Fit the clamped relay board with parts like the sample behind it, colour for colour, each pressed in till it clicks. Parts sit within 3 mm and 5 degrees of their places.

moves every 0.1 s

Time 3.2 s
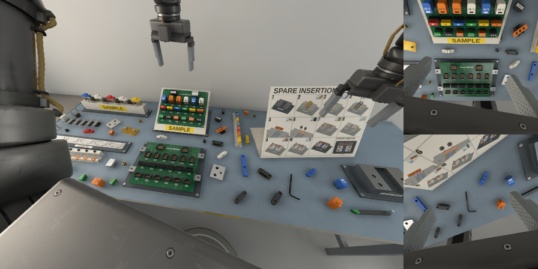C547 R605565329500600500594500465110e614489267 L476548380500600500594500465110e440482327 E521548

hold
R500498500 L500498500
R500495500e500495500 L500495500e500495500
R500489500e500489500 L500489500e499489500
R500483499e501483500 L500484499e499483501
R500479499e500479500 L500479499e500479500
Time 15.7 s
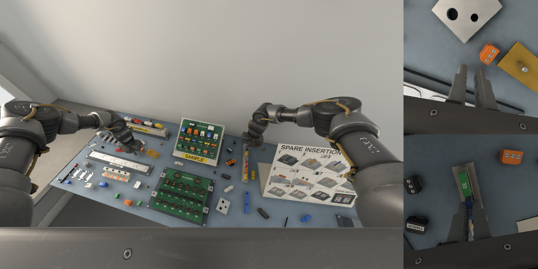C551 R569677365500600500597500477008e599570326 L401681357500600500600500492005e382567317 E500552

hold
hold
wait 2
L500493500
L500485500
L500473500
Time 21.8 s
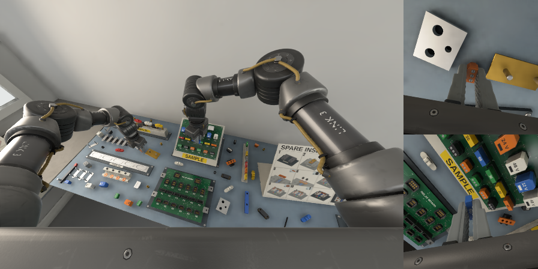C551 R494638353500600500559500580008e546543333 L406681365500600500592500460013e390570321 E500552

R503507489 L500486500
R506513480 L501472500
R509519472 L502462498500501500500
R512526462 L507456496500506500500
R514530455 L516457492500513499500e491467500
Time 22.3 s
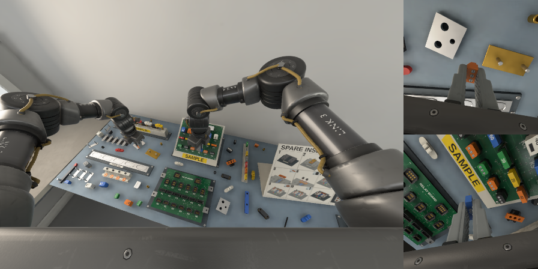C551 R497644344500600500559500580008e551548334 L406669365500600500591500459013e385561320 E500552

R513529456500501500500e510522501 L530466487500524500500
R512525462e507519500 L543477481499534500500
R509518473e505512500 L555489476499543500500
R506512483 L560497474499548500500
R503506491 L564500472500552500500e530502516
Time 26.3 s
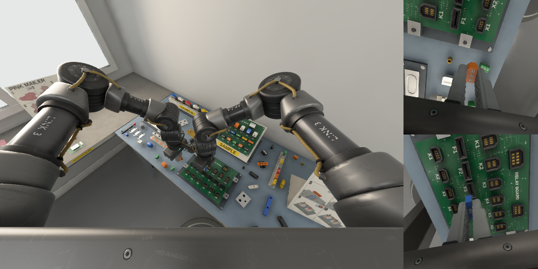C551 R503657325500600500560500580008e554557334 L470657338500600499441499420013e421551334 E500552

R500507499
R501512500
R501514500
R501514500
R500512499
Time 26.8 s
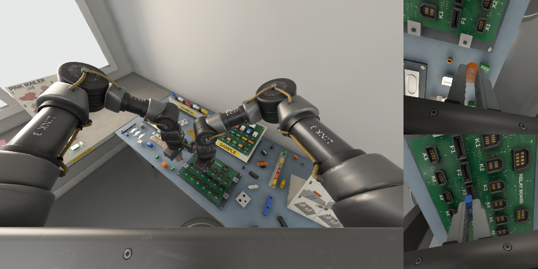C551 R503663325500600500560500580008e554561334 L470657338500600499441499420013e421551334 E500552

R500507499
hold
hold
R500505501
R500510502
R500514501
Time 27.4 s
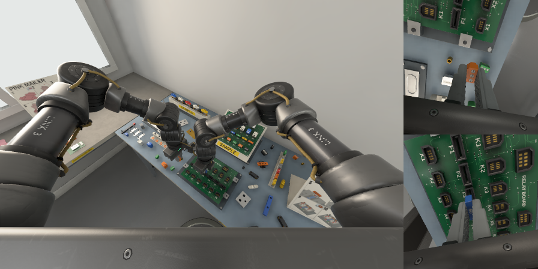C551 R503666325500600500560500580008e554564333 L470657338500600500441500420013e421551334 E500552

R501515500
R501516500
R500515500
R500514500
R500515500
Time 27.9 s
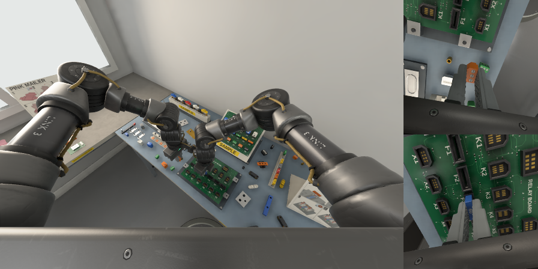C551 R503672326500600500560500580008e553569333 L470657338500600500441500420013e421551335 E500552

R500516500
R500517501
R501518500
hold
hold
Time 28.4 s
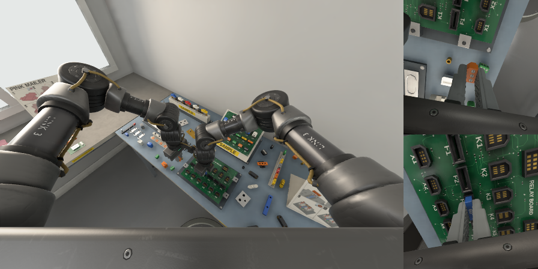C551 R503673326500600501560500580008e553570333 L470657338500600500441500420013e421551335 E500552

hold
R500511500e498503499
R500507500
R500502500
R500497500
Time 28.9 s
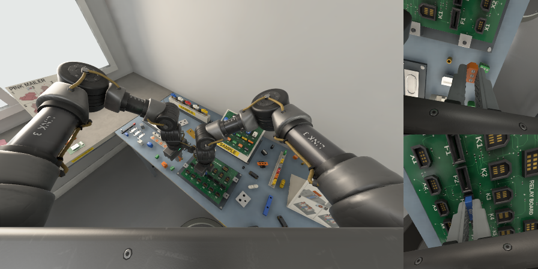C551 R503673326500600501560500580008e553569333 L470657338500600500441500420013e421551335 E500552

R500496500
hold
hold
hold
hold
R500496500500500500510
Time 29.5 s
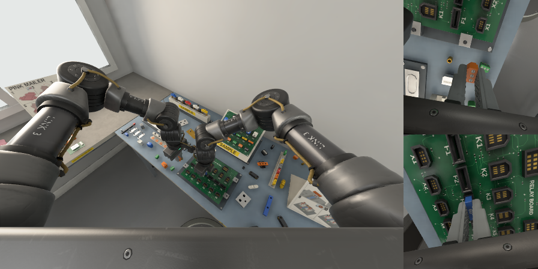C551 R503673325500600500560500580008e553569332 L470657337500600499441499420013e421550334 E500552

hold
hold
hold
R501500499
R501497500
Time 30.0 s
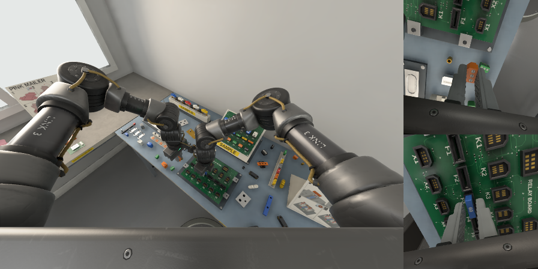C551 R503671326500600500560500580018e553568333 L470657338500600500441500420013e421551334 E500552

R501491500
R504480500500498500500
R509471501500495500527 L501500499
R522469502500489500500 L507500494
R536473503500482500500e533469505 L515500488
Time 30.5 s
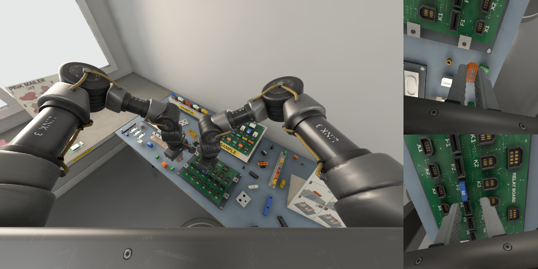C551 R507662326500600500555500584031e558560334 L471657337500600500441500420013e422551334 E500552

R551484505500475500500 L529500477
R563492506500469500500 L541500468
R569498506500466500500 L548503461500501500500
R572500506500465500500 L550508460500501500500e554513498
R570500507500464500500 L540515467
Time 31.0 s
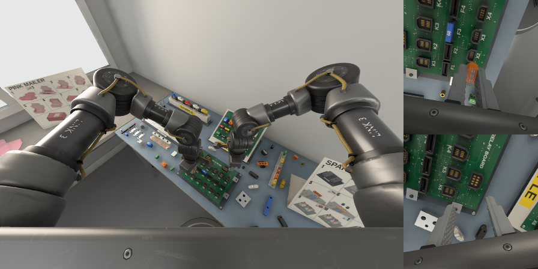C551 R539657329499600500502500600045e585551333 L491659320500600500440500420013e439555335 E500552

R570500507500464499500e570499478 L528520477
R569500507500464499500e571508471 L513521488e515515497
R569500507500464499500e569507466 L505517495e508515497
R569500507500464500500e562504462 L500509500
R569501506500465500500e554500462
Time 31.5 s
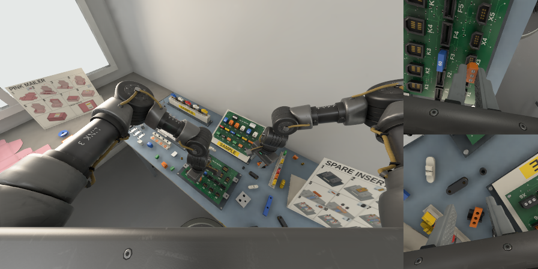C551 R570658332500600500450500587045e618552319 L496667316500600499440499420013e449563333 E500552

R564500506500468500500e546501463
R554500505501472500500e536503468 Le500500500
R538500504501479499500e524502477
R525499503500486499500
R512499502500493499500
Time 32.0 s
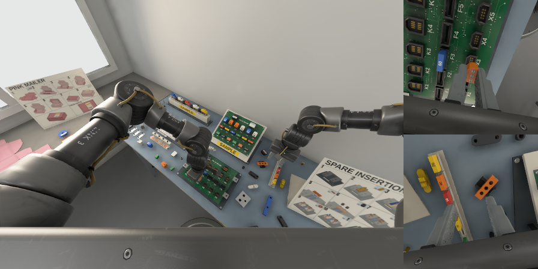C551 R594657335500600500419500558045e633552305 L496667316500600500440500420013e448563333 E500552

hold
L500500500
hold
hold
L500509500
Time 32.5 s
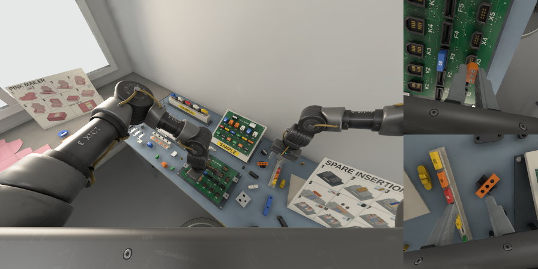C551 R594657335500600500418500557045e634552305 L496667316500600500440500420013e449563333 E500552

L500517500501501500500
L499520500
L500517500
L500515500
L500515500
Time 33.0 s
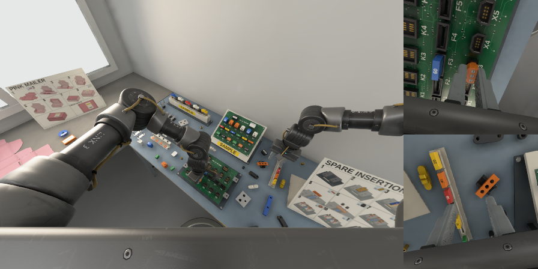C551 R594657335500600501418500557045e634552305 L496673317500600501439501421013e450568333 E500552

L500518500
L500519500
hold
hold
L500510500
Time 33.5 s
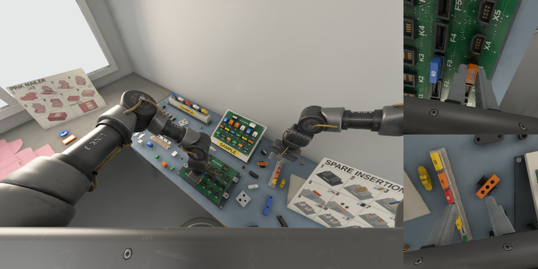C551 R594657335500600501418500557045e634552306 L496675317500600501439500421013e450570333 E500552

L500506500
L500501500
L500496500
L500495500
hold
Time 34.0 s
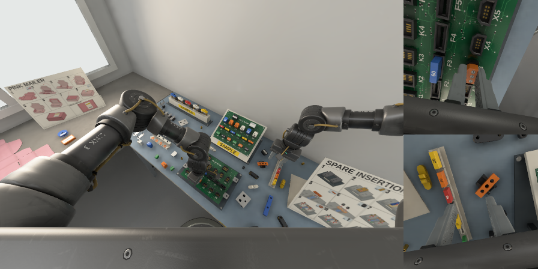C551 R594657335500600500418500557045e634552304 L496675316500600500439500421013e449569332 E500552

hold
hold
hold
L501495500500500500510
hold
hold
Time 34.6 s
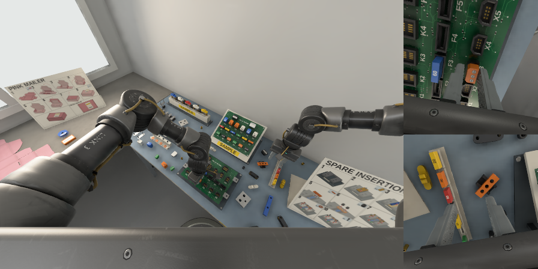C551 R594657335500600500418500557045e634552305 L496674316500600501439500420020e450569332 E500552

hold
L499500499
L499496499
L499490500
L497477501500498499500e495480504
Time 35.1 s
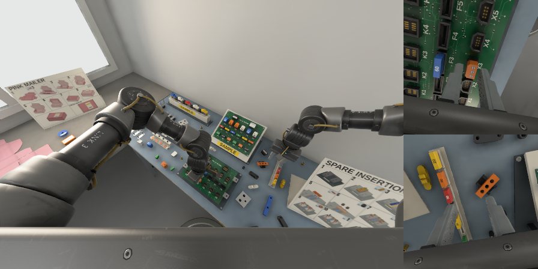C551 R594657335500600500418500557045e634552305 L496672316500600501439500420023e449567332 E500552

L493466504500495499521
L482463512500488500500
L469470520499481500500
R499500500 L455482530499473500500
L445492537500466500500
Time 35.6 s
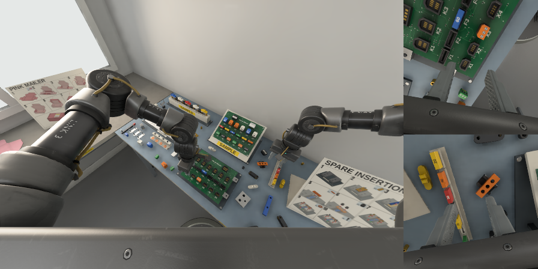C551 R594658335500600500418500557045e634552305 L482657325500600500465500406044e434556335 E500552

L439498540500462500500e439493496
L437500542500461500500
L437500542500461500500
L438499541500461500500
L438500541500460500500
